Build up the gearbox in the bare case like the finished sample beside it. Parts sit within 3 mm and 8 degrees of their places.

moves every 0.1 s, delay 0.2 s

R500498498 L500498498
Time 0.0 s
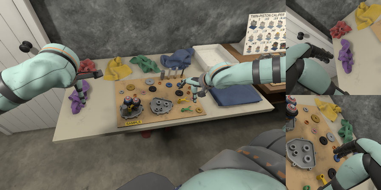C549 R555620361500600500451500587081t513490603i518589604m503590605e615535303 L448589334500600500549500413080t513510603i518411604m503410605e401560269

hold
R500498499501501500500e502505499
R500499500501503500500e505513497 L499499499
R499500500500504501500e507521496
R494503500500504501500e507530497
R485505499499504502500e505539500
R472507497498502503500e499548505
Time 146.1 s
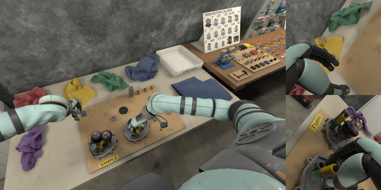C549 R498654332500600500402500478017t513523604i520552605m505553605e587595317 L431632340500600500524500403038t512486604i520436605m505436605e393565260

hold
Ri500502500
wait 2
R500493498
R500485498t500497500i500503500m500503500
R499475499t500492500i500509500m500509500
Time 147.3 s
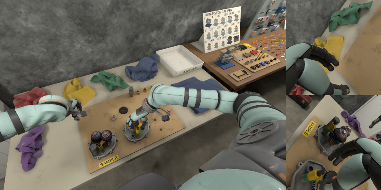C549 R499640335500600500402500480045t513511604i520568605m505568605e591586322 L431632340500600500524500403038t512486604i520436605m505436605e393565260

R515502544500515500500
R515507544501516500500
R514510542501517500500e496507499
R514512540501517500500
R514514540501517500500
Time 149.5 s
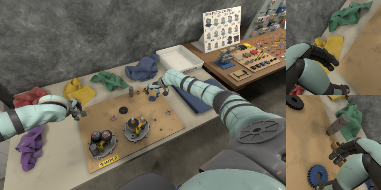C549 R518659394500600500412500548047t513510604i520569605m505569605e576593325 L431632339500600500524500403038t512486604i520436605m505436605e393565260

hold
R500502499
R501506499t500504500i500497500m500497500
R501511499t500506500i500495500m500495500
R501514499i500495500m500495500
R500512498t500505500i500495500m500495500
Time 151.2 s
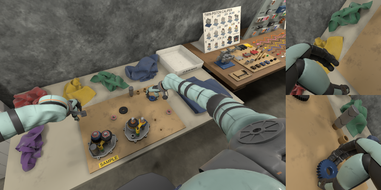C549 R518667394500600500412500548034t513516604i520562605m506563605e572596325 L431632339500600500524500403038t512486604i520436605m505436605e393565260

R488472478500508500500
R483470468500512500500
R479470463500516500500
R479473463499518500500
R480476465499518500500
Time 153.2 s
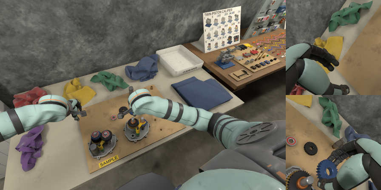C549 R492635347500600500472500596034t513515604i520562605m506563606e571608313 L431632339500600500524500403038t512486604i520436605m505436605e393565260

R498505489
R498507490
R499507493
R500507496
R500508498
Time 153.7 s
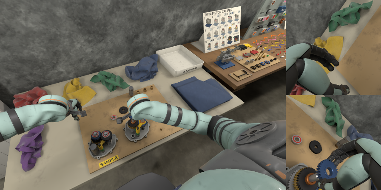C549 R491638343500600500472500596034t513515604i520562605m506563606e571611310 L431632340500600500524500403038t512486604i520436605m505436605e393565260

R500509499
R500511499
R500513498
R501512499
R501508499t500510498i500496499m500494498
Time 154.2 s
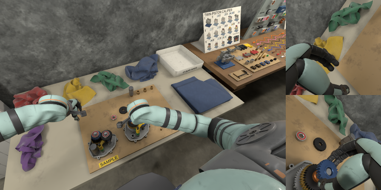C549 R491644342500600500472500596034t513515604i520562605m506563606e571611309 L431632340500600500524500403038t512486604i520436605m505436605e393565260

R500504499t500503500i500499500m500498500
R500501499t500499500i500501500m500501500
Rt500499500i500502500m500502500
Rt500499500i500502500m500502500
R500499499t500498500i500503500m500502500
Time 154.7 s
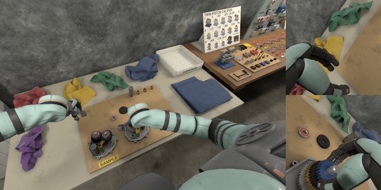C549 R491648342500600500472500596037t513514604i520563605m506564606e572612309 L431632340500600500524500403038t512486604i520436605m505436605e393565260

Rt500497500i500503500m500503500
R500497499i500503500m500503500
R500492499t500499500m500502500
R500486499t500498500i500503500m500502500e499497504
R499477500t500494500i500506500m500505500e497496506
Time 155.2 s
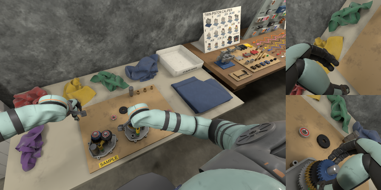C549 R491647342500600500472500596044t513511604i520567605m506568606e572612309 L431632340500600500524500403038t512486604i520436605m505436605e393565260

R498471502e494496507
R494479510500499500500t500496500
R488491521
R484506529500498500500
R481518535500496500500
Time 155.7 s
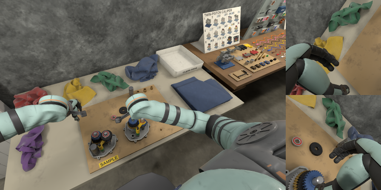C549 R488638348500600500471500596055t513506604i520573605m506573606e567609314 L431632340500600500524500403038t512486604i520436605m505436605e393565261

R480525536500496500500
R481528534501497501500
R484529529501497501500
R488527524
R492521514501498501500
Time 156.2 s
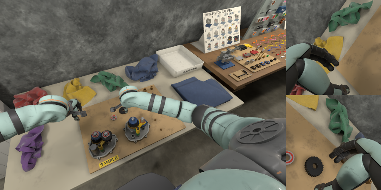C549 R478652366501600499465501594055t513506604i520573605m506573606e557605320 L431632339500600500524500403038t512486604i520436605m505436605e393565260

R496513506
R499506502
hold
R501500499
R500499499
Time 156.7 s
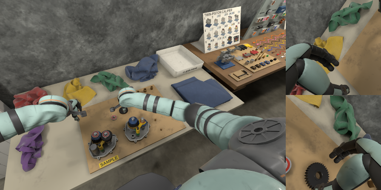C549 R476659371500600499463500593055t513506604i520573605m506573606e553605321 L431632339500600500524500403038t512486604i520436605m505436605e393565260

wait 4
R501498499
hold
R501499500
hold
hold
hold
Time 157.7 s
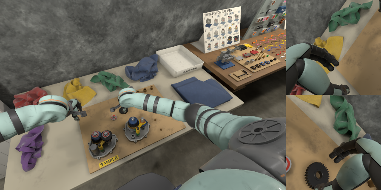C549 R476660371500600500463500593055t513506604i520573605m506573606e553605321 L431632339500600500524500403038t512486604i520436605m505436605e393565260

R500502498e498498503
R500506498t500503500i500497500m500497500
R501511499t500506500i500495500m500495500
R501515498i500495500m500495500
R500512498t500505500i500495500m500495500
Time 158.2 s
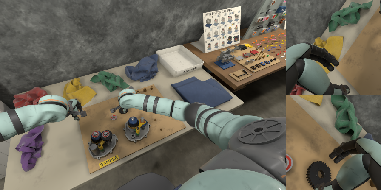C549 R476663371500600500463500593050t513508604i520570605m506570606e552605321 L431632339500600500524500403038t512486604i520436605m505436605e393565260

R500507499t500504500i500495500m500494500
R500503499t500499500i500498500m500499500
Rt500505500m500498499
Rt501511499i499497500m500496499
Rt501515498i499495499m499494498
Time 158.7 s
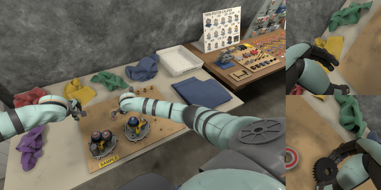C549 R476667371500600500463500593044t513510605i520566605m506567605e551606320 L431632340500600500524500403038t512486604i520436605m505436605e393565260

hold
Ri499493499m500493498
hold
R501493499
R502485497
R508475492
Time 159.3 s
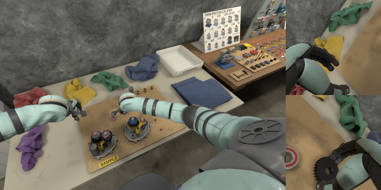C549 R476667371500600500463500593043t513511604i520566605m505567605e552606320 L431632339500600500524500403038t512486604i520436605m505436605e393565260

R517467485500499500500
R525463479500497499500
R530462476500496500500e539491500
R532463473500495500500
R533464472499495499500
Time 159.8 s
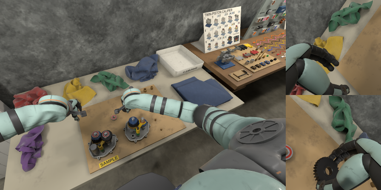C549 R484651364500600500461500592043t513511604i520566605m506567605e568604319 L431632339500600500524500403038t512486604i520436605m505436605e393565260

R532468473499496499500
R530474475499496500500
R521485481
R512495489500499499500
R506498494500499499500t499513498m500493499
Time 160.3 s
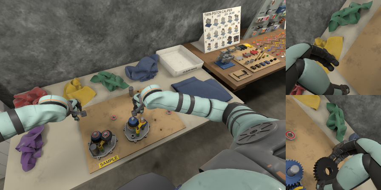C549 R501635350500600500453500588043t513511604i520566605m506567605e586597316 L431632340500600500524500403038t512486604i520436605m505436605e393565260

R503498497
hold
hold
R500499498
hold
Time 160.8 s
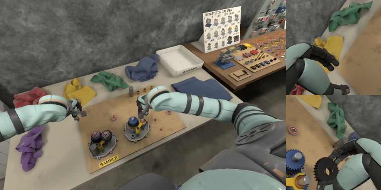C549 R504635348500600500452500588043t512511604i520566605m506567605e589596315 L431632340500600500524500403038t512486604i520436605m505436605e393565260

R499498498
R499499493
R499502488
R499505487t502513499
R498506488
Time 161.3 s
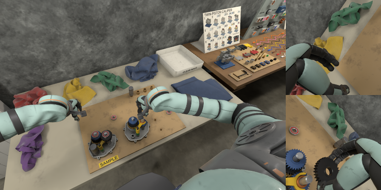C549 R504636347500600500452500588043t512511604i520566605m506567605e589598314 L431632340500600500524500403038t512486604i520436605m505436605e393565260

R499506492
R500507495
R500508497
R500509498
R500511499
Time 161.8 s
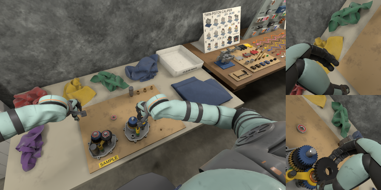C549 R503640343500600500452500588043t513511605i520566605m506566605e588601311 L431632340500600500524500403038t512486604i520436605m505436605e393565260

R500513499
R500511499
R500509498t500510499i500496500m500495499e500500500
R500505498t500503500i500499500m500498500
Rt500499500i500501500m500501500
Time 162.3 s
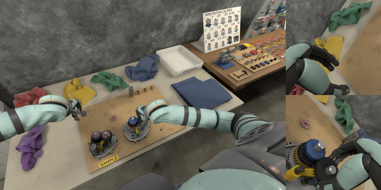C549 R503648343500600500452501588043t513511605i520566605m506567605e588602310 L431632340500600500524500403038t512486604i520436605m505436605e393565260

Rt500499500i500501500
Rt500498500i500502500m500502500
Rt500498500i500503500m500502500
Rt500497500i500503500m500503500
R500497499t500498500i500503500
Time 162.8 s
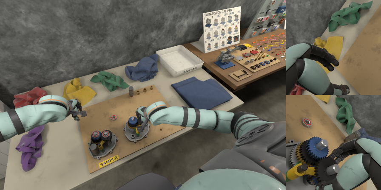C549 R503649343500600500452500588047t513509605i520568605m506569605e588602310 L431632340500600500524500403038t512486604i520436605m505436605e393565260

R500493499t500499500
R500487499t500503500i500497500m500497500
R501480499t500504500i500495500m500495500
R503476501t500504500i500495500m500495500
R511484507t500504500i500496500m500496500
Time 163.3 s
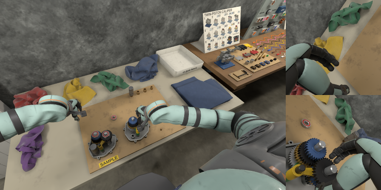C549 R503645343500600500452500588049t513508605i520569605m506569605e589601311 L431632340500600500524500403038t512486604i520436605m505436605e393565260

R521495514t500504500i500498500
R530504519i500498500m500498500
R537510523t500501500i500499500m500499500
R539514525500499500500t500501500m499500500
R539516525m500501500
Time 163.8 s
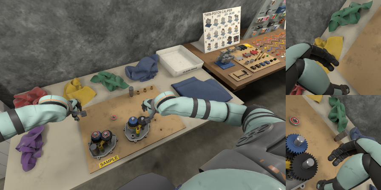C549 R514642350500600500452501588039t513513605i520564605m506564605e599591310 L431632340500600500524500403038t512486604i520436605m505436605e393565260

R538518525
R536519524
R533520521501500500500
R528519517
R517514510
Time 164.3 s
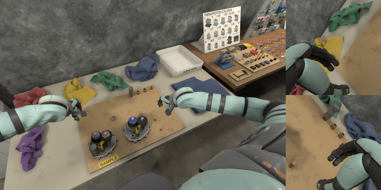C549 R535652365500600499451501587038t513514605i520564605m506565605e607583308 L431632340500600500524500403038t512486604i520436605m505436605e392565260

R508509504
R503505501
hold
R500499499
hold
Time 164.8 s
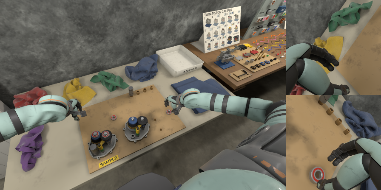C549 R542659369500600500451500587038t513514605i520564605m506565605e607584307 L431632340500600500524500403038t512486604i520436605m505436605e392565260

hold
R499502499
R499506498500499500500t500503500i500497500m500497500
R499511498t500505500i500495500m500495500
R499514498500500500500t500505500i500495500m500495500
R499512498t500505500i500495500m500495500
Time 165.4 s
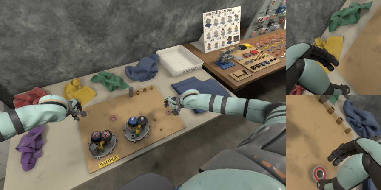C549 R542662369500600500451500587036t513515605i520563605m506564605e605586307 L431632340500600500524500403038t512486604i520436605m505436605e392565260

R499507498t500505500i500495500m500495500
R500503499t500501500i500499500m500499500
Rt500505499i499498500m500498499
Rt500511497i499497499m500496498
Rt501514496i499495498m500494498
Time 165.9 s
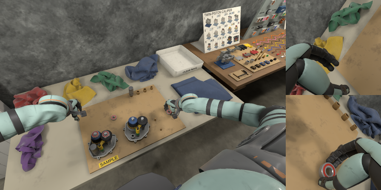C549 R542667369500600500451500587028t513518605i520558606m506559606e604589307 L431632340500600500524500403038t512486604i520436605m505436605e393565260

Rt501512497i499494498
Rt501513497i499493498m499493498
R500498499
R500493499
R498487498
R491481494
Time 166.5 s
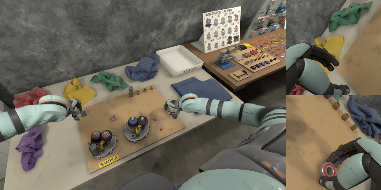C549 R542667369500600500451500587026t513520604i520557605m505559605e604589307 L431632340500600500524500403038t512486604i520436605m505436605e393565260

R483477491e501494504
R473474486e497498506
R465472483
R462472482500501500500
R461474481
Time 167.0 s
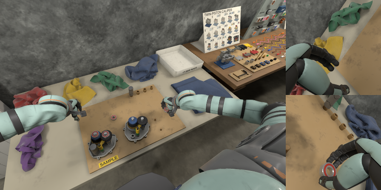C549 R533656364500600500451500587025t513520604i520557605m505558605e604587308 L431632340500600500524500403038t512486604i520436605m505436605e392565260

R460475481
R459475480
R459477480
R460479480t500513497
R462482481500501500500
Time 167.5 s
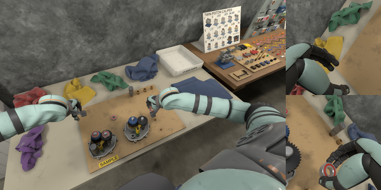C549 R511642354500600500452500588025t513520604i520557605m505558605e592595313 L431632340500600500524500403038t512486604i520436605m505436605e393565260

R466486483
R476493488
R487499493
R495500497
R499499498
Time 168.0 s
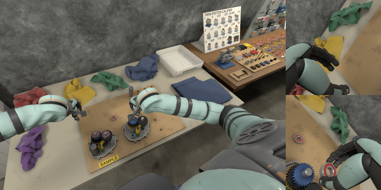C549 R494636346500600500453500588025t513520604i520557605m505559605e578602316 L431632340500600500524500403038t512486604i520436605m505436605e393565260

R500499498
hold
hold
hold
R498501493
R496505488
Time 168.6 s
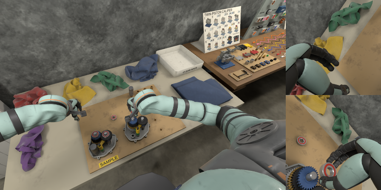C549 R493636346500600500453500588025t513520604i520557605m505559605e578603316 L431632340500600500524500403038t512486604i520436605m505436605e393565260

R497506490
R498506494
R499508498
R500508499
R501504499t499512497i499494499m501493498e501498501
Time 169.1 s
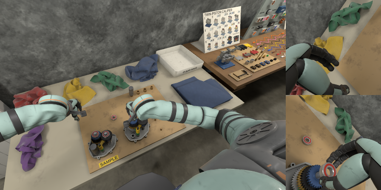C549 R491640342500600500453500588025t513520604i520557605m505559605e576605314 L431632340500600500524500403038t512486604i520436605m505436605e393565260

R501501498t499509498i500496499m501495498
R501502499t500503500i500499500m500498500
Rt501500500i500501500m499500500
Rt501499500i500502500m499501500
Rt501498500i500502500m500502500
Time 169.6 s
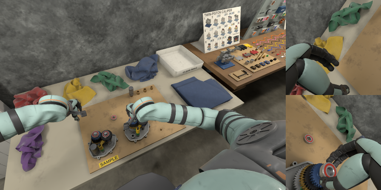C549 R491642342500600500453500588027t512519605i520557605m505559605e577605314 L431632340500600500524500403038t512486604i520436605m505436605e393565261

Rt500498500i500503500m500503500
Rt500498500
R500498498
R500494498i500501500
R500490499t500504500i500498500m501497500
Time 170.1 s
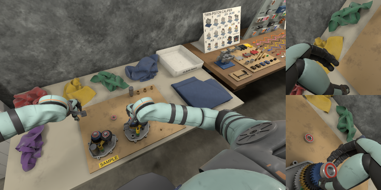C549 R492643342500600500453500588033t513516605i520561605m505562605e577605314 L431632340500600500524500403038t512486604i520436605m505436605e393565260

R501490499t500506500i500496500m501495500
R501491499i500496500
R501494499t500504500i500496500m500495500
Rt500503499i500499500m500498499
Rt500501500i500499500m500498500
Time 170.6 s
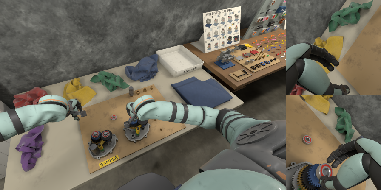C549 R492639342500600500453500588024t513521605i520558605m506558605e577604315 L431632340500600500524500403038t512486604i520436605m505436605e393565260

R500499499t500502500m500499500
R500500499t500506499i499497500m500497500
R500501499t500501500i499500500m500499500
R500503499t500499500i500499500
R500505499m500501500
R500506499t500497500
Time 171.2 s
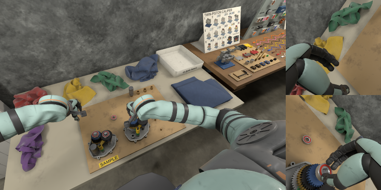C549 R492640342500600500453500588016t513526604i519555605m506554605e577604315 L431632340500600500524500403038t512486604i520436605m505436605e393565260

R500508499t500497501m500502501
R500510499m500503502
R501511499i500501501
R501512499m500504502
R501513499t500497501
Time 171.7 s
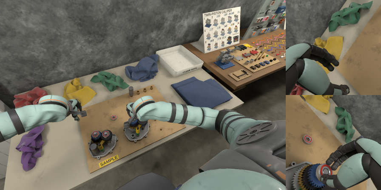C549 R491642343500600500453500588017t513524604i520554605m505553604e577605315 L431632340500600500524500403038t512486604i520436605m505436605e393565261

R501513499i501502500m500505502
R501512499t500496501m500505503
R502513499m500506503
hold
Rm500507504
